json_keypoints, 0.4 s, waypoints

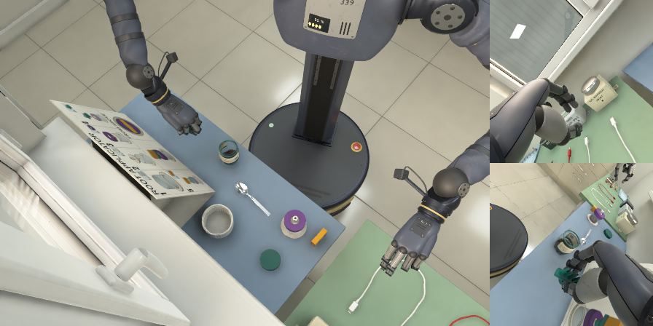R 313 -331 106, 1 -1 -100, 26 97 0, 10, tips 15 35 124, 24 60 125, 7 60 125, -10 42 57, -22 41 51. L 548 280 173, 53 -5 -85, -76 41 -50, 26, tips 14 -26 124, 23 -67 125, 6 -67 125, -10 -40 66, -21 -39 60. Base. Camera 809 60 1144, -38 -17 -91, -31 95 -5
{"right": {"points": [312.1, -330.7, 225.7, 309.0, -345.9, 105.8, 316.7, -316.9, 105.6], "thumb": [15.3, 34.8, 123.9], "index": [24.2, 59.6, 125.0], "middle": [7.3, 60.0, 124.9], "ring": [-10.2, 41.7, 56.6], "little": [-21.7, 41.4, 50.9]}, "left": {"points": [484.0, 285.3, 274.4, 530.5, 289.2, 161.5, 565.3, 270.4, 184.4], "thumb": [14.4, -26.2, 123.9], "index": [23.4, -66.8, 125.3], "middle": [6.3, -67.1, 125.2], "ring": [-10.0, -40.4, 66.1], "little": [-21.5, -38.6, 59.7]}, "base": [0.0, 0.0, 0.000]}

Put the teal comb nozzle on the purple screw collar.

{"right": {"points": [360.6, -223.1, 244.0, 357.5, -232.3, 123.9, 363.5, -213.3, 124.0], "thumb": [19.3, 65.9, 109.8], "index": [21.0, 43.8, 118.7], "middle": [5.5, 44.1, 116.9], "ring": [-10.5, 41.7, 56.7], "little": [-21.3, 41.4, 50.7]}, "left": {"points": [484.3, 285.3, 274.2, 530.8, 289.2, 161.3, 565.6, 270.3, 184.3], "thumb": [14.5, -26.0, 124.0], "index": [23.4, -66.9, 125.3], "ring": [-10.1, -40.3, 65.4], "little": [-21.3, -38.6, 59.7]}, "base": [0.1, 0.0, -0.001]}
